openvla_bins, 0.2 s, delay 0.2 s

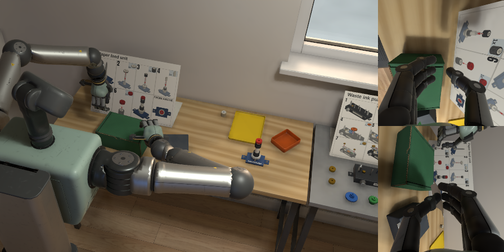R -172 6 1755, -31 -34 89, 8 -94 -34, 0, tips 0 -8 144, 23 4 146, 0 7 147, -23 8 146. L -383 -101 1948, 2 63 78, 34 -74 59, 20, tips 0 20 145, 23 -18 147, 0 -18 146, -23 -18 146. Base. Camera 1430, 2 -72 -69

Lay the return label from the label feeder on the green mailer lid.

96 118 148 128 135 136 0 128 128 128 128 127 128 128 127 127 128 127 127 128 128 128 128 128 128 41 128 128 128 128 128 128 128 128 128 128 128 128 128 128 128
